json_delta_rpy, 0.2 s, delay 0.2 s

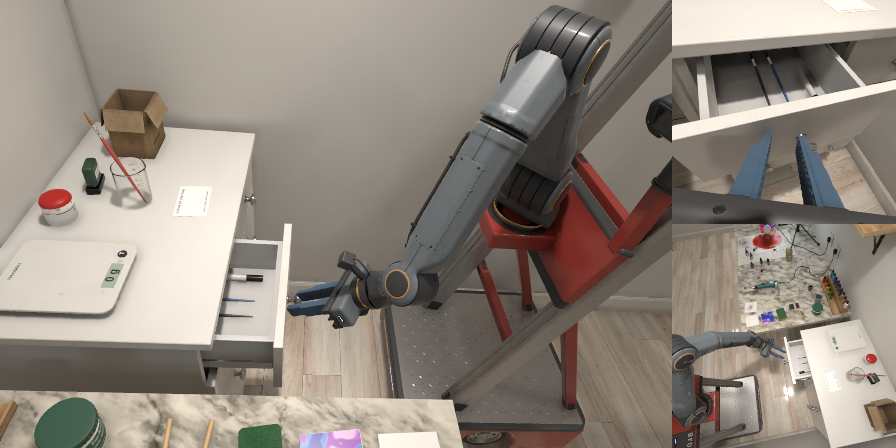R 628 243 94, 67 -32 -67, -43 -90 0, 32. Camera 638 795 832, -9 -73 -68, -99 3 10

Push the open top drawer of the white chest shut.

{"arm": {"position": {"x": 36.2, "y": -0.9, "z": -1.1}, "rotation": {"roll": -0.1, "pitch": -0.1, "yaw": 1.0}}}
